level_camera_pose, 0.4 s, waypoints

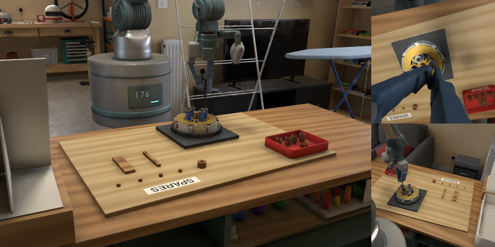R 69 271 1162, 0 100 -1, 100 0 -2, 4. Base. Camera 431, 0 32 95, 100 -1 0
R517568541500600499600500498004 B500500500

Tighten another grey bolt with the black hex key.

R517568540500600500600500509000
